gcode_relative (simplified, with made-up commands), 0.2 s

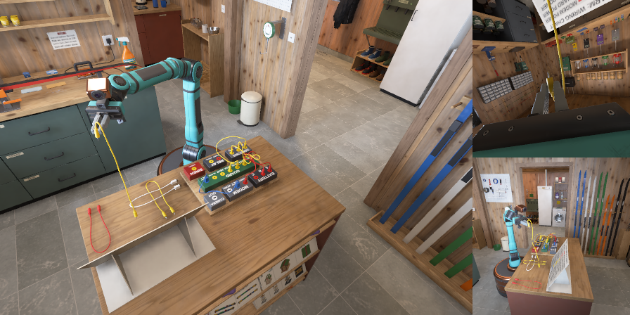R 682 -339 466, 97 -19 -16, 19 98 0, 12. Base. Camera 1442 -65 979, -71 20 -67, 23 97 4

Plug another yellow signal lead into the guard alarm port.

G91 G1 X20.2 Y7.9 Z-27.0 A-0.3 B-0.2 C0.1 S0.0
